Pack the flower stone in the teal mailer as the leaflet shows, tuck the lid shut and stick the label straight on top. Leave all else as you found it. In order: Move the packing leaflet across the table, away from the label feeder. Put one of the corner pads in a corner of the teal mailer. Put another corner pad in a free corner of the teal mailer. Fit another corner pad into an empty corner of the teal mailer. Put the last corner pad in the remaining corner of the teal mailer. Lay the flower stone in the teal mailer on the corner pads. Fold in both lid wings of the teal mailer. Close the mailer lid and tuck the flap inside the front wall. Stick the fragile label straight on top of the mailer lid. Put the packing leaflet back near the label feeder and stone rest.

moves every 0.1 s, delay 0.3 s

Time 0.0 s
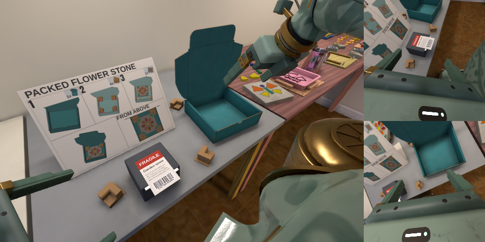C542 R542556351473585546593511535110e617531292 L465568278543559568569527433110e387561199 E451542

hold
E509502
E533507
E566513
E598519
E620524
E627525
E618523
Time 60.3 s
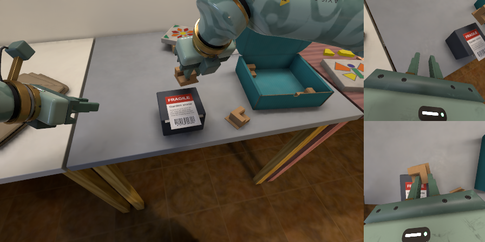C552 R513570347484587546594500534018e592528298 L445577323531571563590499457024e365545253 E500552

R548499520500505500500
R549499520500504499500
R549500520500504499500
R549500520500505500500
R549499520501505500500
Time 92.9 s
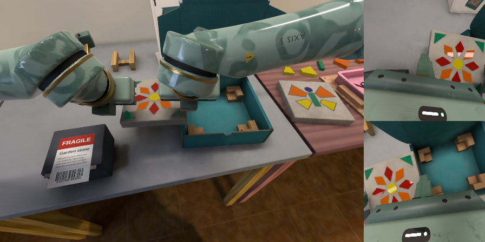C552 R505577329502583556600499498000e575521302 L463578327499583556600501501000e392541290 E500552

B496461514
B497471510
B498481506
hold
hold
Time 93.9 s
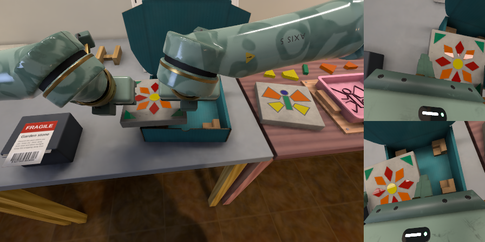C552 R505577329502583556600499498000e575521302 L463578327499583556600501501000e392541290 E500552

hold
R490496499 L513496500
R498498503502498504500 L521498505502505497500
R507500508502499504500 L529501510
R513502510501499504500 L532502513502506497500
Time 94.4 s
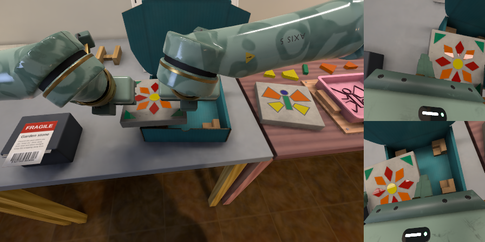C552 R504577329502582556600499498000e574521302 L463578327499583556600501501000e392541290 E500552

R514502511501499504500 L532502513
R514501510502500503500 L531501513501506498500
R516501511502500503500 L530501513502506498500
R516502511502500503500 L529501512502505498500
R516503510501500503500 L527501511501505498500
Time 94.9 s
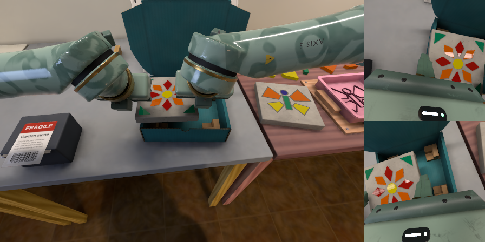C552 R515580334502582557600501495000e586524300 L473580334501582557600501497000e402542296 E500552

R508500506 L519499506
R499497501501499502500
L506496498
hold
Le499496500
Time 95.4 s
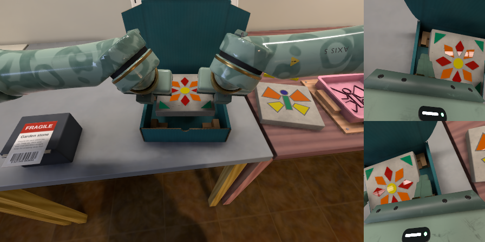C552 R524583339502582558600502493000e593527297 L482583339503582557600501493000e408543299 E500552

hold
R492496499 L508496498
R490498499 L509499498
R490507499501499502500 L510506499501503499500
R490515499 L511515499501504499500
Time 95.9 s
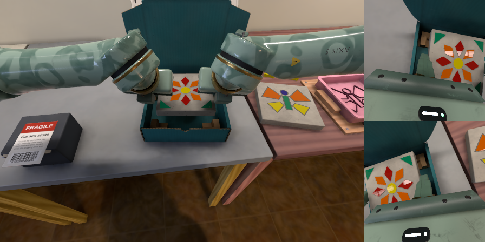C552 R524583339502582558600502493000e593527297 L482583340504582557600500493000e408542300 E500552

R490518499501498503500 L511518498
R489517498501498503500 L511517497
R489512498 L512512497
R488508499 L512508497
R488507499 L512507497
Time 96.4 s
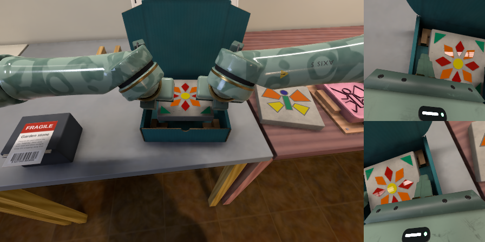C552 R524590339503582557600502491000e592531298 L483590340502582557600502493000e409544300 E500552

R488506498 L512506497
R488501498 L512501497
L513498497
hold
hold
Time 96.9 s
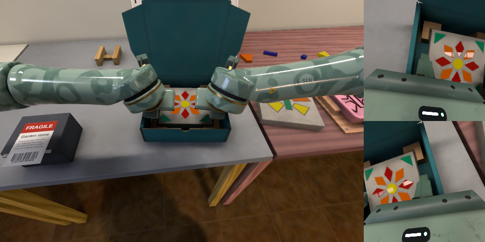C552 R524597339504582558600502491000e591536299 L483597340502582557600503493000e410545300 E500552

R492499499 L508499498e500495501
R497500499e504498499 L504499497e496493499
R501500499e505494497 L500500497e493495497
R504497499e507493496 L497497498e493493497
R504485499500498501500 L497483498500500498500e495480498
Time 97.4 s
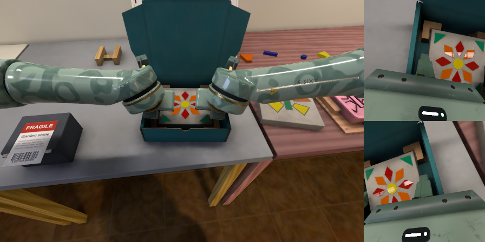C552 R524597339503582558600503491000e592535298 L482597340503582558600502492000e409543300 E500552

R502470499500497500500 L498468499e495472498
R501462500500493500500 L497461501499502499500e493475496
R503462502499490500500 L495461504498506499500e487481493
R506468506497487500500 L493467507497512499500e482487489
R508475508497484500500 L491473508496516499500
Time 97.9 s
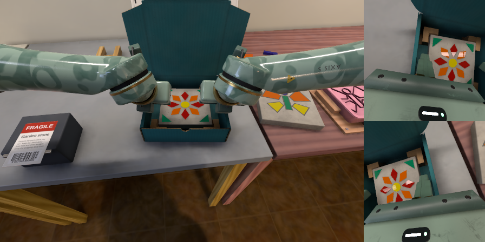C552 R525589339499581558600504497000e595530297 L481588340506581558600499491000e407535299 E500552

R509478508497483500500 L490475508496518499500
R510479507497483500526 L490477508497519500526
R509478508497483501500 L490477509497518500500
R509478508497482501500 L490476508496518500500
R510478507497482500500 L490476507496518499500
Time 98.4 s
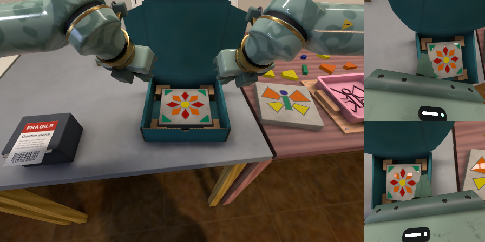C552 R530573343482585550596505527012e606523288 L476571345523585547592496462005e396528292 E500552

R510478507497483500500 L489476508497518499500
R509479507497483500500 L489476508497518500500
R509478507497482500500 L489476507496519500500
R510478506497482501500 L490477507496519500500
R510479506497482501500 L489476507497518500500
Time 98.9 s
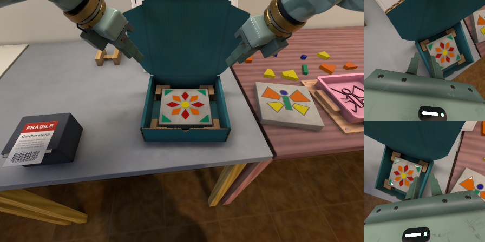C552 R535561348467587536582508557026e610521285 L470558350537588531574492433026e393524290 E500552

R510479506497483500500 L488477507497518500500
R510478506497483500500 L488477508497518500500
R510478506497482500500 L489478513496518500500
R510479508498482500500 L491480519496518500500
R510481513498483500500 L497488526498512500500
